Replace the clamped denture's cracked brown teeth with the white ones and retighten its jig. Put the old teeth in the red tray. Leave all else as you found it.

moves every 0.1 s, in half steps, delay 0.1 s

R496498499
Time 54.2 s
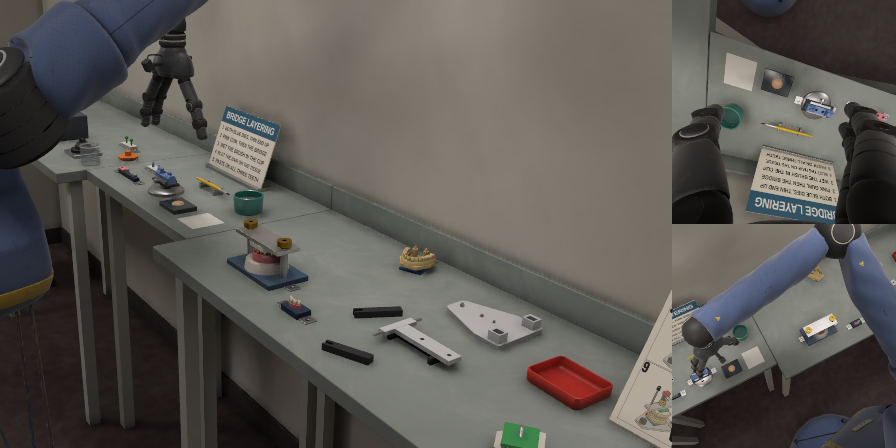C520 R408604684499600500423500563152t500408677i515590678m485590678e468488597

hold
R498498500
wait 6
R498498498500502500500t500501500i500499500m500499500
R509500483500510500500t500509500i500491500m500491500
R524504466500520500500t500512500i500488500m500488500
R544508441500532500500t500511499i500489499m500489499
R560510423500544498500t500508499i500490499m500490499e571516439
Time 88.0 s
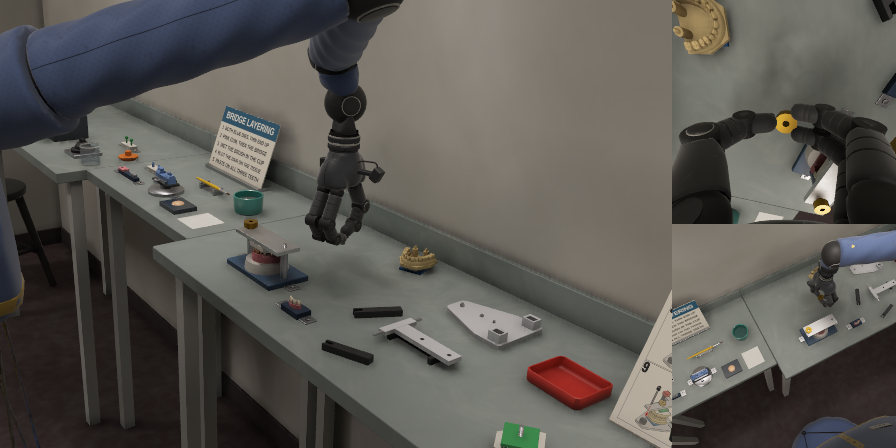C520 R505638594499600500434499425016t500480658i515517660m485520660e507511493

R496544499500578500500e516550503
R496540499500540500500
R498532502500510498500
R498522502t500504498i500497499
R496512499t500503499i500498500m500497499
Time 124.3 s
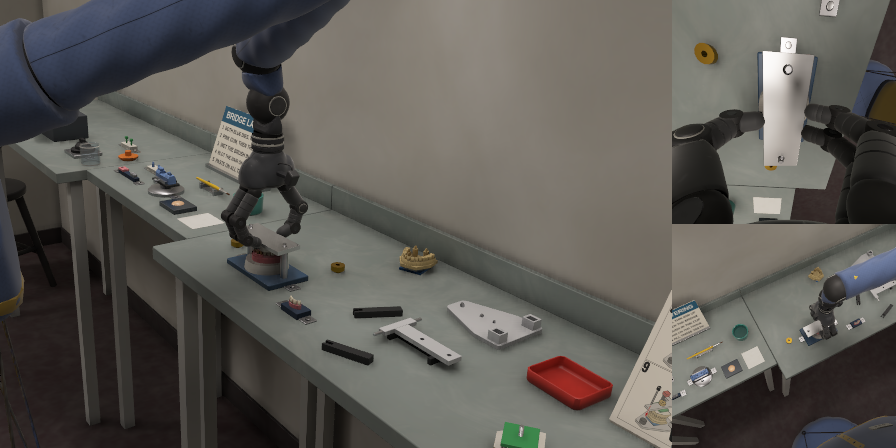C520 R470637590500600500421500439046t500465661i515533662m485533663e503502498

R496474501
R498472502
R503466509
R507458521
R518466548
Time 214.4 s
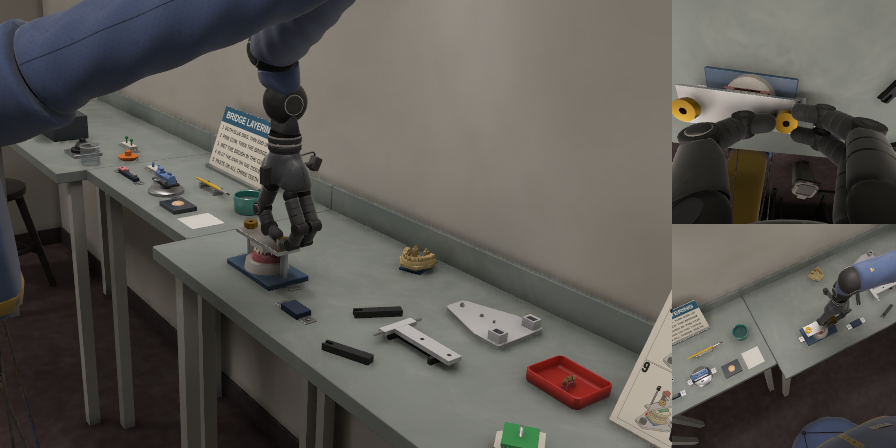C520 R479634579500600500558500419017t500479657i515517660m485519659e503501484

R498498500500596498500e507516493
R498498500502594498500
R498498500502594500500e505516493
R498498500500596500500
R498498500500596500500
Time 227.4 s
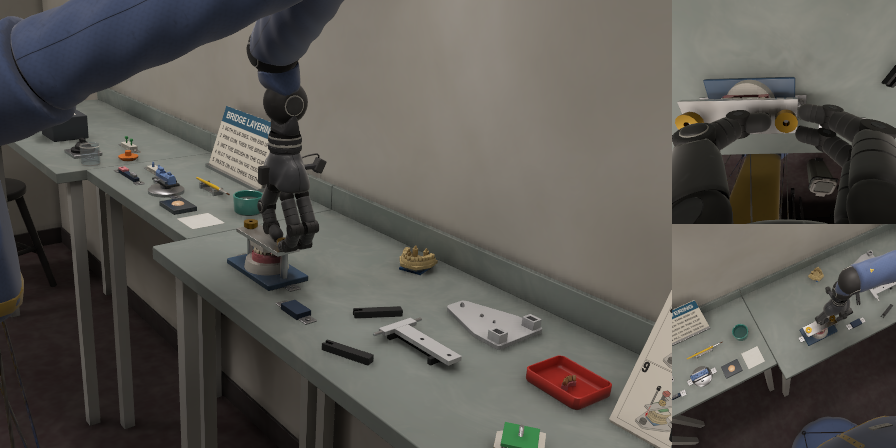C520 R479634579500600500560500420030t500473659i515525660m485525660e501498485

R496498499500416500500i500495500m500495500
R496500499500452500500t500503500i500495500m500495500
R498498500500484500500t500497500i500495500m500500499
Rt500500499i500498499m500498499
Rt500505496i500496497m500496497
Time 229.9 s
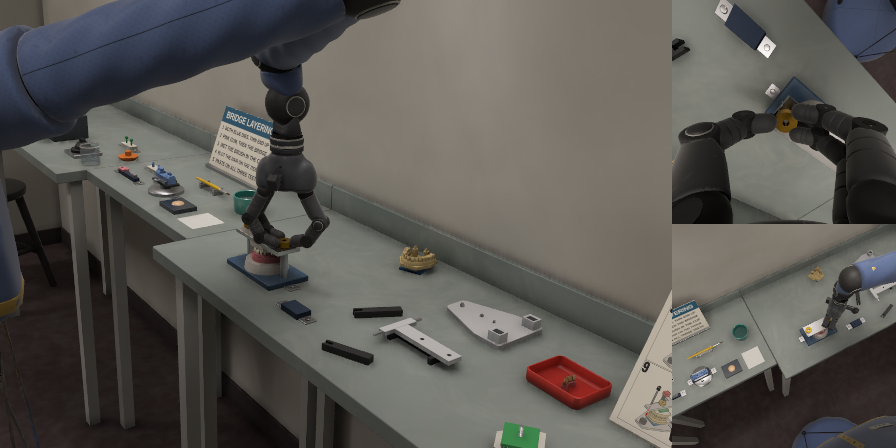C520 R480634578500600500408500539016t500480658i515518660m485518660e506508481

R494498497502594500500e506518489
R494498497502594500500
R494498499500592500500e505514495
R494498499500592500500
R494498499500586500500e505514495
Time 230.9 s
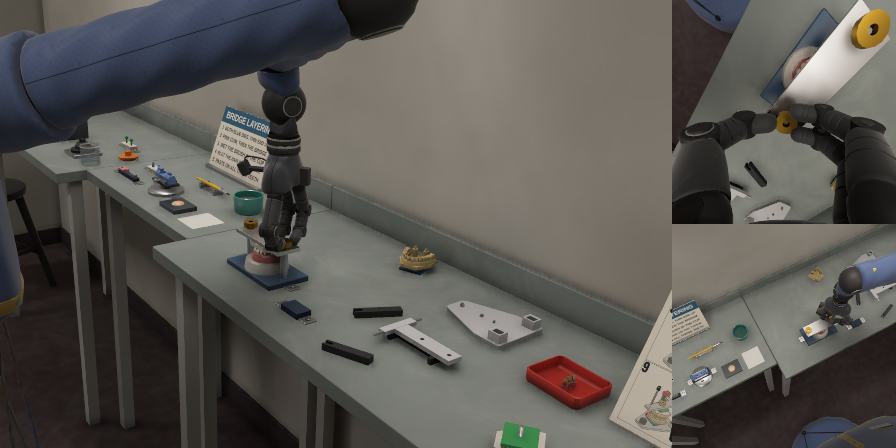C520 R479635578500600500534500594015t500480657i515516659m485519660e508514480

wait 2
R498498500
hold
Rm500487494
hold
Rt500507497i500495498m500490495
Rt500503499i500498499m500496498
Rt500499500i500501500m500501500
Rt500498500i500502500m500501500
Rt500497500i500503500m500502500
Rt500496500i500504500m500503500
Rt500490501i500513500m500509500
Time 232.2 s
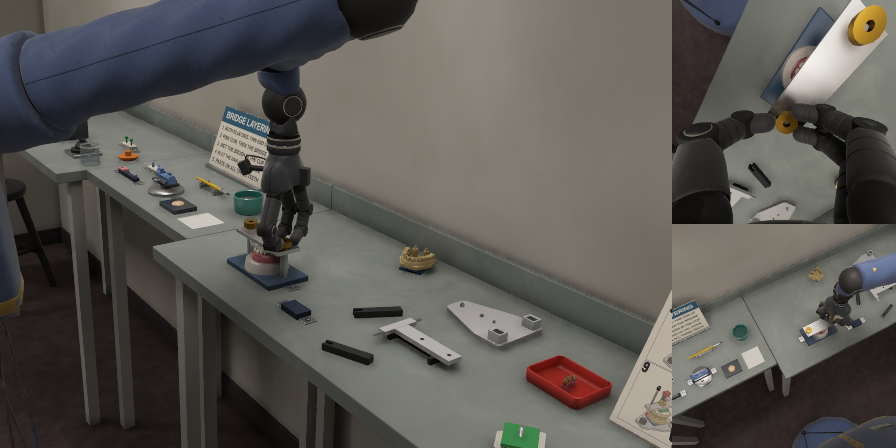C520 R479634578500600500536500593020t500478658i515518660m485523661e508514480

Rt500492500i500514499m500509499
Rt500495500m500505499
Ri500503500m500501500
R496496501i500499500m500499500
R498488502
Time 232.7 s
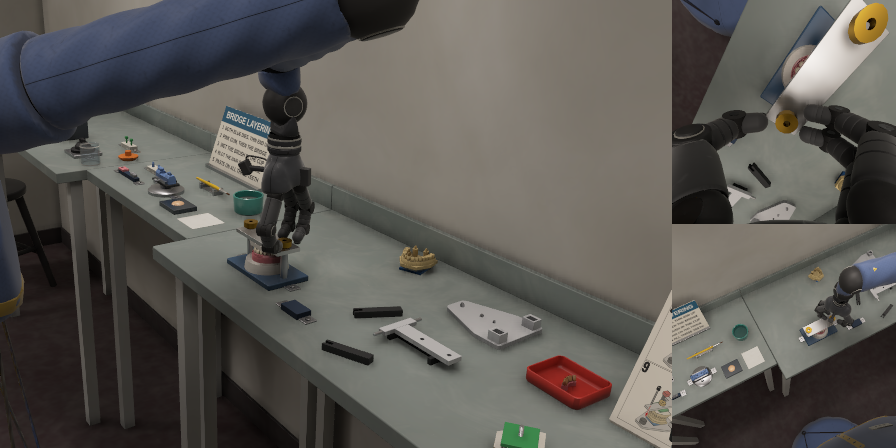C520 R479634577500600500535500594039t500469658i515531660m485530660e508514480

R498476500t500496500i500502500m500503500
R496460499t500492505i500511510m500511510e483456491
R494444499t500489511i500507509m500508509e473434489
R487420494t500491511i500506508m500507508e473440477
R480406486i500504505m500504505e473448465
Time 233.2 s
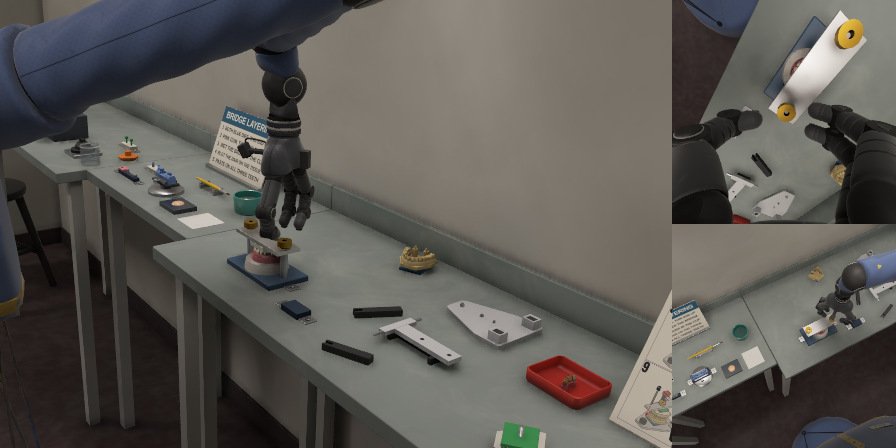C520 R478624577500600500535500594057t500460666i515539668m485539669e504505479

R476412484m500503503e471448467
R476432484t500497502e464438474
R482452489t500499500e470450483
R487472494t500502498e486478487
R492488499t500502498
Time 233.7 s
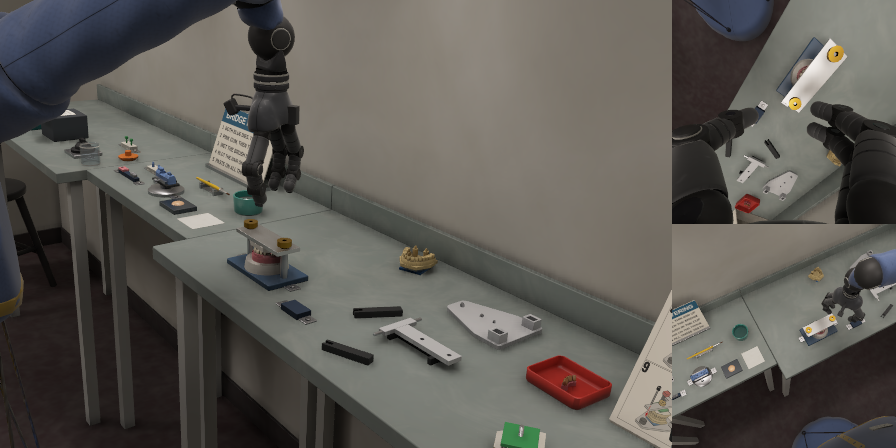C520 R473606573500600500535500594064t500456671i515543672m485542672e495488471

Rt500500499
Rt500499501
hold
hold
hold
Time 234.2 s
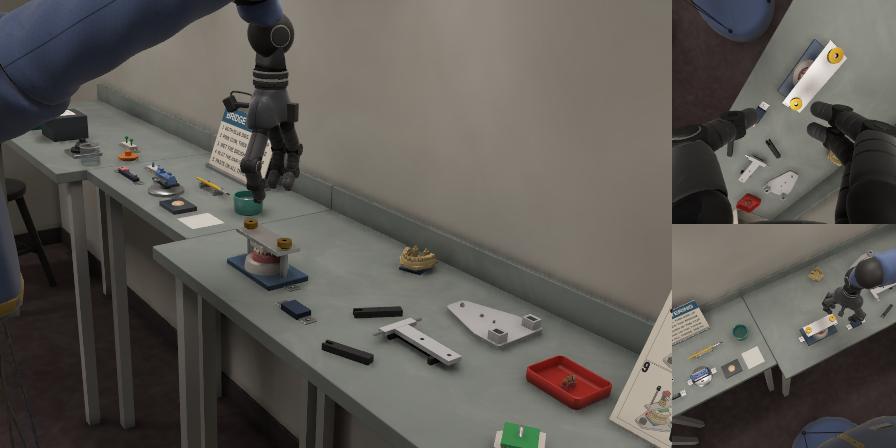C520 R473605573500600500535500594064t500456671i515543672m485542672e495488471

hold
hold
hold
hold
hold
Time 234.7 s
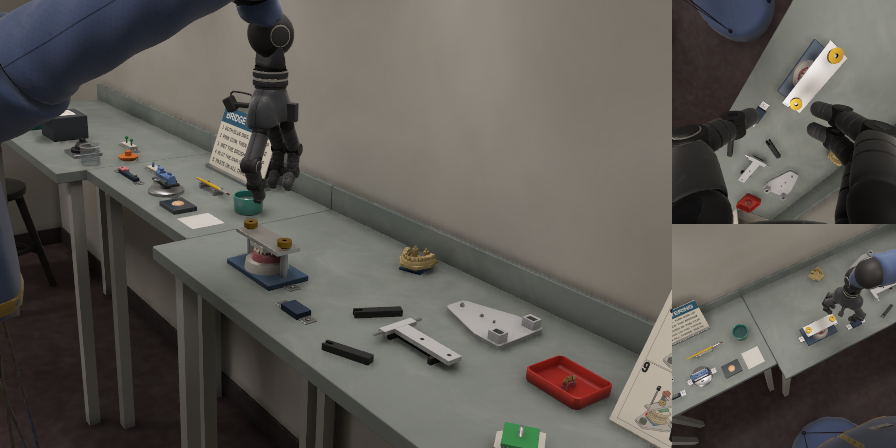C520 R473605573500600500535500594064t500456671i515543672m485542672e495488471

done
